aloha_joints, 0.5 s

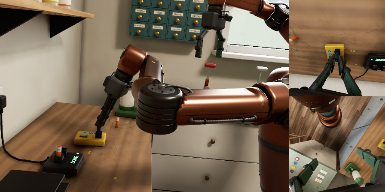R joints 135 45 -91 77 -51 97 -120, 510 13 342, 0 0 -100, 0 100 0, 138. L joints 50 81 -31 117 70 -93 74, 634 461 94, 33 19 -93, -50 86 0, 13. Torso joints 271. Camera -209 1097 444, 69 -69 -22, -69 -72 9
[0.875, 1.419, -0.536, 2.038, 1.215, -1.620, 1.291, 0.09, 2.364, 0.781, -1.592, 1.353, -0.886, 1.695, -2.086, 1.00, 0.271]

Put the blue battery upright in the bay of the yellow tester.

[0.854, 1.414, -0.543, 2.041, 1.195, -1.602, 1.296, 0.00, 2.364, 0.781, -1.592, 1.353, -0.886, 1.695, -2.086, 1.00, 0.271]
